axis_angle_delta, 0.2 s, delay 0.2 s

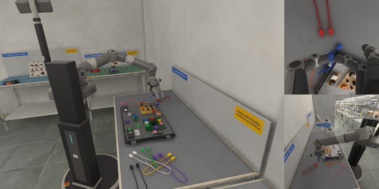R 500 -513 87, -7 -9 -99, -60 -80 12, 11, tips 0 -19 157, 30 95 176, 0 15 160, -30 95 176. Base. Camera -1065 -987 739, 87 34 -36, 34 -94 -6

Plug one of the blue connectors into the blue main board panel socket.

position: -2.9 -1.9 -3.8; rotation: -0.03 0.02 1.00 20.2; gripper: 0.0; thumb: 0.0 0.5 -0.2; index: 0.0 0.0 0.0; middle: 0.0 -0.9 -0.4; ring: 0.0 0.0 0.0
base: 0.0 0.0 0.0
